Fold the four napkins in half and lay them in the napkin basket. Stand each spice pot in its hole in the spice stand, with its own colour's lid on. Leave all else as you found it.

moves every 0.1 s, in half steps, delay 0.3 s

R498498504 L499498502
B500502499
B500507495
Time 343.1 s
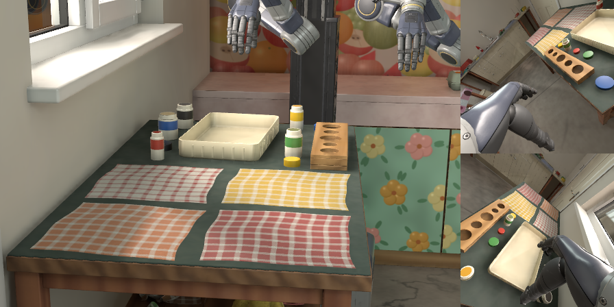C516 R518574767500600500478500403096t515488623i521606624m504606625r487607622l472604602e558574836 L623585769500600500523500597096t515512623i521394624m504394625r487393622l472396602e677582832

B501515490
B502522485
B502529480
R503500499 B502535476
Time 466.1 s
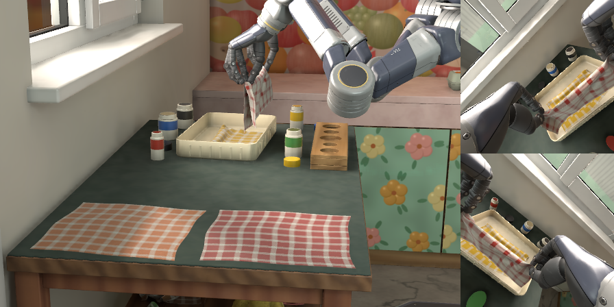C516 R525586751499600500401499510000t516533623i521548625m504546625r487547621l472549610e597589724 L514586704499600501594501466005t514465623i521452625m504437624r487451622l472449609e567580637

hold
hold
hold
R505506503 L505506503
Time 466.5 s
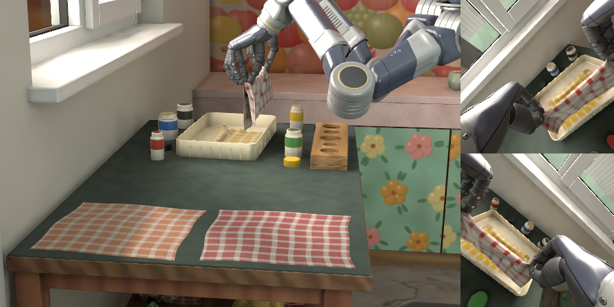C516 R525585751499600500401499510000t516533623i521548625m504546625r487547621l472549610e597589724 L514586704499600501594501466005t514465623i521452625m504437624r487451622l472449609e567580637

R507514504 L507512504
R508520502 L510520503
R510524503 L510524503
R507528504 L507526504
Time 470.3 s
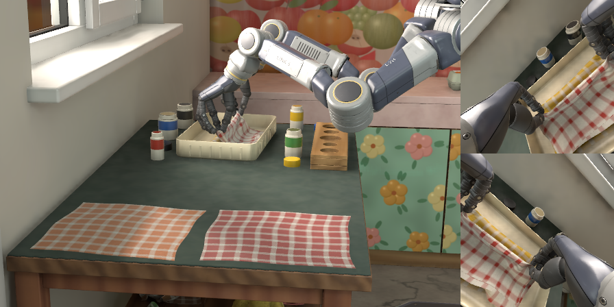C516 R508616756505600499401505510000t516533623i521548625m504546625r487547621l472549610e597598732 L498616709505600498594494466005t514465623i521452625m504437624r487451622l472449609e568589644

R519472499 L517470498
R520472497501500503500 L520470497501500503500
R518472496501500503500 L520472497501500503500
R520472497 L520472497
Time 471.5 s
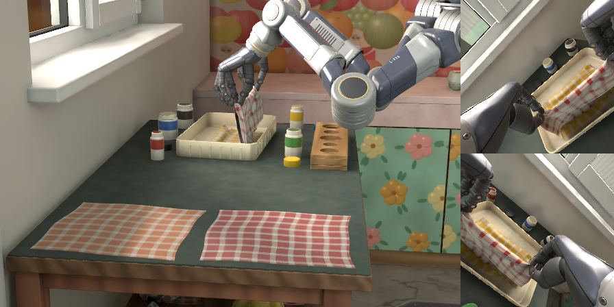C516 R519598753500600501401500511000t516533623i521548625m504546625r487547621l472549610e599596728 L509598706499600500594501466005t514465623i521452625m504437624r487451622l472449609e569586639

R530488495 L530486495
R527496496 L527494496
R522510498 L522510498e508506489
R512522499 L512522499
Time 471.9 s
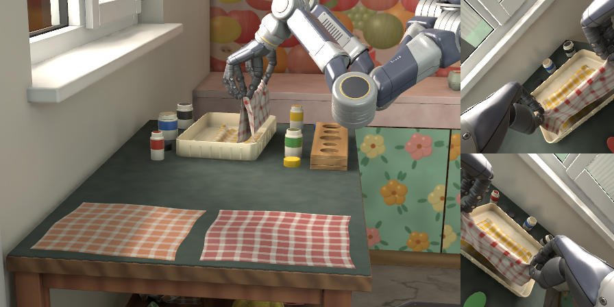C516 R525594752500600501401499510000t516533623i521548625m504546625r487547621l472549610e601595725 L514594705499600500594501466005t514465623i521452625m504437624r487451622l472449609e569585637

R499526502 L499526502
R486522506 L487522504
R475516509 L474516507
R469512508499500502500 L469512508
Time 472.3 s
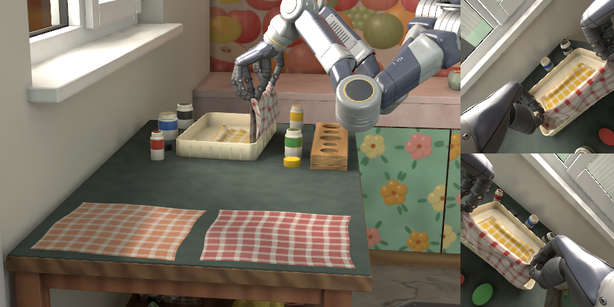C516 R529596751500600501401500510000t516533623i521548625m504546625r487547621l472549610e604598725 L518596704500600500594500466005t514465623i521452625m504437624r487451622l472449609e571587635

R477512506 L476512508
R488516505 L489514503
R499522502 L499522502
R504526502 L502528501
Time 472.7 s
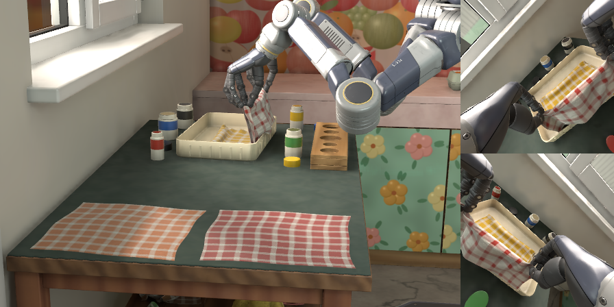C516 R524600752500600500401500510000t516533623i521548625m504546625r487547621l472549610e603599726 L513600705500600500594500466005t514465623i521452625m504437624r487451622l472449609e571588637

R498526504 L499528502
R491524504 L491524504
R484520505e497498501 L484518505
R481516506 L481514506
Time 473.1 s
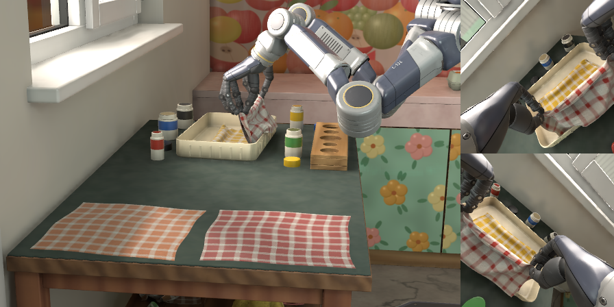C516 R522605752499600500401499510000t516533623i521548625m504546625r487547621l472549610e604601728 L511605706500600500594500466005t514465623i521452625m504437624r487451622l472449609e572591637

R487508504 L487508504
R491504504 L491504504
R496500503 L496500503
hold
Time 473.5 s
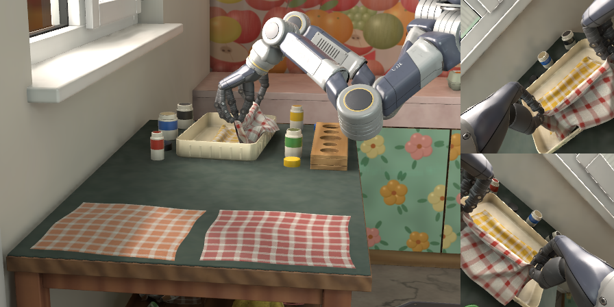C516 R519610753499600500401499510000t516533623i521548625m504546625r487547621l472549610e604602729 L508610707500600500594500466005t514465623i521452625m504437624r487451622l472449609e572592638

R502498501
hold
hold
R496500503 L497500501
R492500503 L492500503
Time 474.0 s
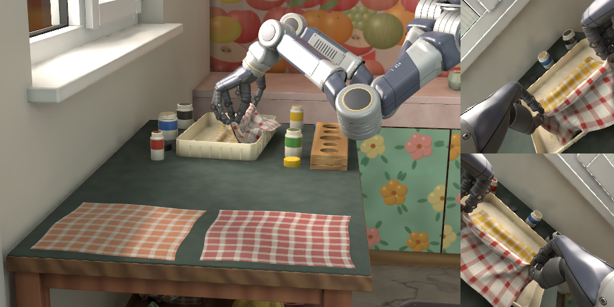C516 R517611754499600500401499511000t516533623i521548625m504546625r487547621l472549610e603601729 L506611707500600500594500466005t514465623i521452625m504437624r487451622l472449609e572592639

R488500505499500497500 L488500505
R486502506 L487502504498500499500
R487504504 L485502503
R487504504 L487502504
R487504504499500497500 L487504504501500498500e491488504
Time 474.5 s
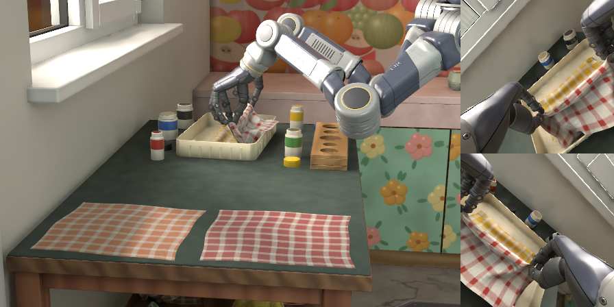C516 R515611754500600500401500511000t516533623i521548625m504546625r487547621l472549610e602600729 L504611707500600500594500466005t514465623i521452625m504437624r487451622l472449609e571591640

R487504504 L485506503
R486506506 L487506504498500499500
R487508504501500498500 L488506505498500499500
R487508504499500497500 L487506504499500497500
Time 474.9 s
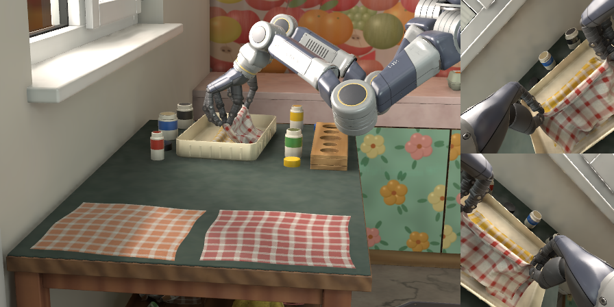C516 R511612755502600500401502510000t516533623i521548625m504546625r487547621l472549610e599599731 L501612708501600500594499466005t514465623i521452625m504437624r487451622l472449609e570589641

R488508505499500497500 L487508502
R491508504 L490508502
R492508503 L494508503498500499500
R495506502500500500500 L496506503
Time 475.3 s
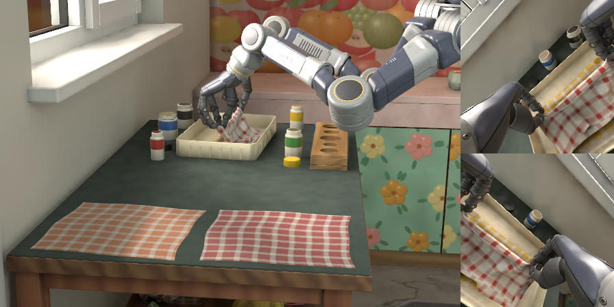C516 R508614756504600500401504510000t516533623i521548625m504546625r487547621l472549610e597597732 L497614709503600499594497466005t514465623i521452625m504437624r487451622l472449609e568588643

R499504502 L496502503
R501500503
hold
hold
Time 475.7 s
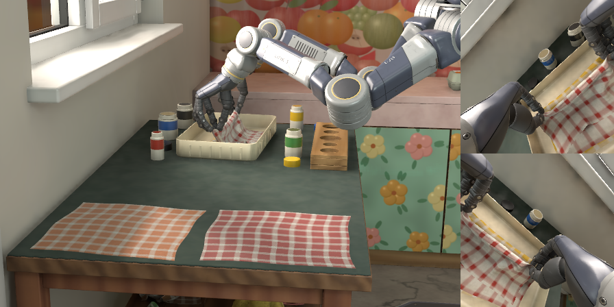C516 R506616756505600500401505510000t516533623i521548625m504546625r487547621l472549610e595597733 L495616709504600498594496466005t514465623i521452625m504437624r487451622l472449609e567588645

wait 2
R499502502499500497500 L500504500499500497500
R496506503 L497508501
R492510503499500497500 L494510503499500497500
R492514503499500497500 L491512504499498497500
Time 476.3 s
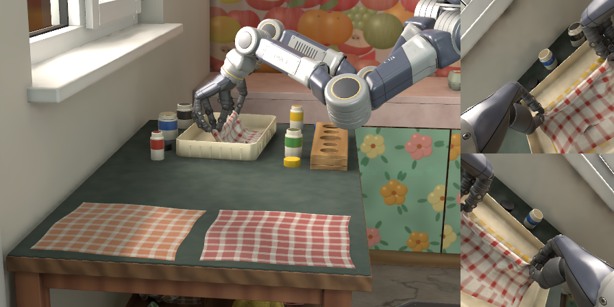C516 R505616756505600500401505510000t516533623i521548625m504546625r487547621l472549610e595597733 L495616709504600498594496466005t514465623i521452625m504437624r487451622l472449609e567588645

R491514504499500497500 L491514504500498496500
R491514504499500497500 L492514503500500496500
R492514503499500497500 L492514503499500497500
R494516503499500497500 L492514503498500499500
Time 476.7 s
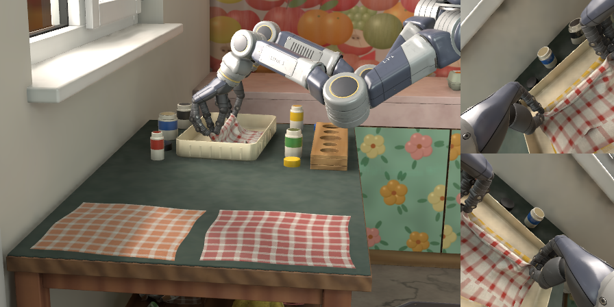C516 R504619757507600499401507510000t516533623i521548625m504546625r487547621l472549610e594596734 L493619710506600498594493467005t514465623i521452625m504437624r487451622l472449609e566587647

R494514503501500498500 L495514502498500499500
R495512502501500498500 L496512503499500497500
R497508501 L497508501
L499504502
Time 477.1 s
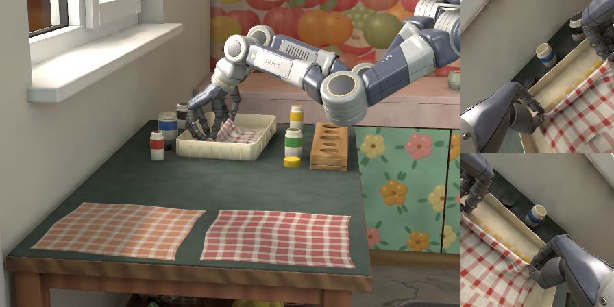C516 R502622757510600499401510510000t516533623i521548625m504546625r487547621l472549610e592595736 L491622710509600497594490467005t514465623i521452625m504437624r487451622l472449609e566587649

R502500501 L502500501
hold
hold
hold
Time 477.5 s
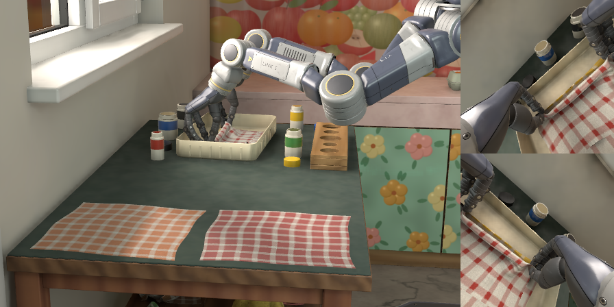C516 R500624757511599499401511510000t516533623i521548625m504546625r487547621l472549610e591595737 L490624711511599497594489467005t514465623i521452625m504437624r487451622l472449609e565587651

R502500501498500499500t500511497i499493497m500498498r500501500l500502500 Lt502491497i500507497r500499500l500499500
Rt500506499i500501500m500505500r500507501l499506500 Lt501496499i500498500r500493500l499494500
Rt499501501i500510501m500514501r500511500l499511500 Lt501503501i500486502m500500501r500492500l500488500
Rt499498501i500513501m500514501r500515501l500512500 Lt500505501i499485501r500488500l500488500
Ri499513500m500512500r500509499l501508500 Lt500507502i500487500r500490500l501492500
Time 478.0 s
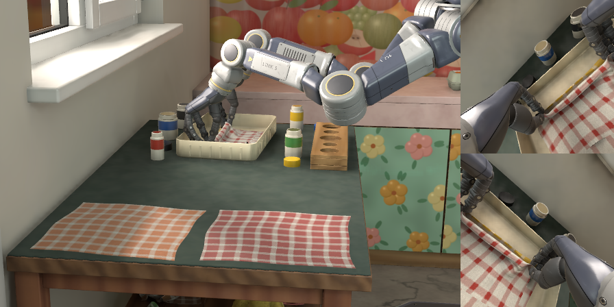C516 R500624757511599498401511510000t516533624i521549625m504546625r487548621l472549610e591595737 L490624711511599497594489467004t515464623i521452625m504437624r487451622l472448609e565587651

Ri500506500m500505500r500505500l501506500 Lt500504501i500495499l501496500
Lr500497500
hold
hold
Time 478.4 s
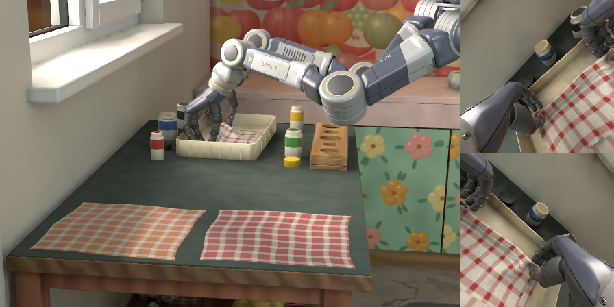C516 R500624757511599498401511510014t515532624i521562625m504561625r487561622l472561610e591595737 L490624710511599497594489467016t515469624i521438626m504437625r487438622l472436609e565587651

hold
R504484502502500501500 L502484501
R506466501503498504500 L504466502499502502500
R512452499502498505500e499488488 L511452501500500504500
R517444498501498507500e501488485 L517446498501498507500
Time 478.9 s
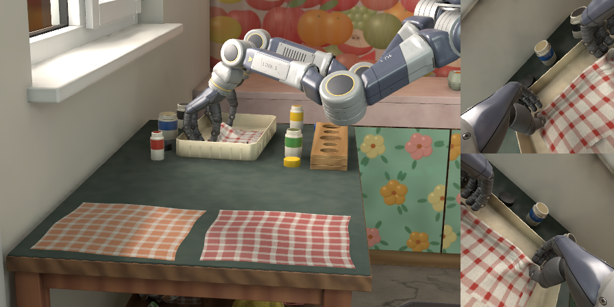C516 R500624757511599498401511510015t515532624i521562625m504562626r487562622l472564610e591595737 L490624710511599497594489467017t515470625i521437625m504437625r487437622l473435609e565587651

R525442495500496509500e507492483 L528442494503498508500
R532444494500496509500 L539444491503496508500
R538452493501496507500 L546452490503496508500e509502469
R542462493501496507500 L549460492503496508500e511504470
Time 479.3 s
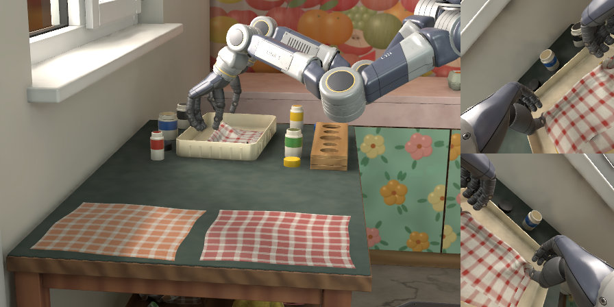C516 R503613757506600500401506509015t515532624i521562625m504562626r487562622l472564610e592593734 L492614710506600497594493467017t515470625i521437625m504437625r487437622l473435609e565585649

R542474493 L549472492502496505500
R543482491501498503500 L549482492
R547486493500496500500 L552488491
R548488494 L554488492500498500500
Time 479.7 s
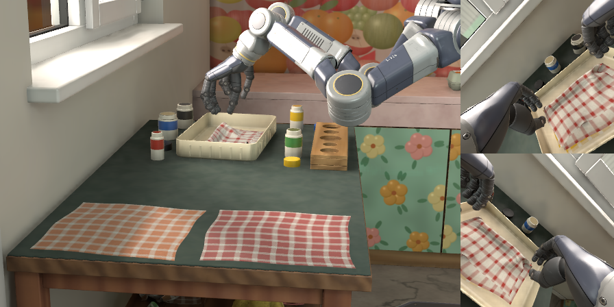C516 R511604755500600500400500506015t515532624i521562625m504562626r487562622l472564610e595594730 L502604708500600500595500470017t515470625i521437625m504437625r487437622l473435609e567585642

R551488493500498500500 L555488490
R555490490500498500500 L559490490499498497500
R557490489500498500500 L562490489499496497500e511506483
R559492490500498500500 L564490490e511506483
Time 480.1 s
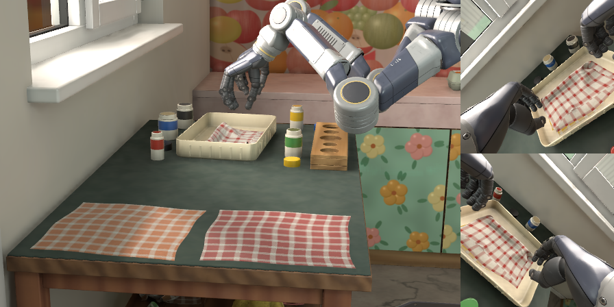C516 R521601753500600500400500504015t515532624i521562625m504562626r487562622l472564610e600597728 L513601706499600500596501472017t515470625i521437625m504437625r487437622l473435609e570588638

R562494489 L565492489500498500500e515510485
R562496489499496497500 L566496490
R557496489e527510492 L562496489498498499500
R549498492500498500500e527510492 L552498491
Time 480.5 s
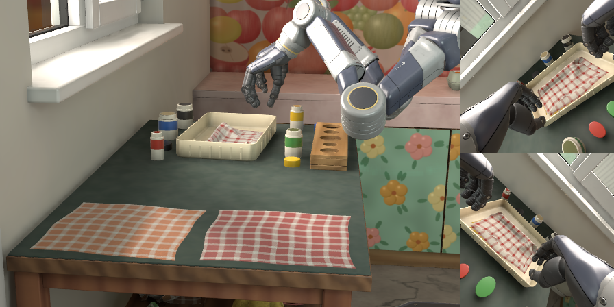C516 R533599751499600501400499503015t515532624i521562625m504562626r487562622l472564610e606601726 L526599703500600500596500474017t515470625i521437625m504437625r487437622l473435609e573590634

R539500495 L538498493
R526498498 L526498498
R514498498 L513498500
hold
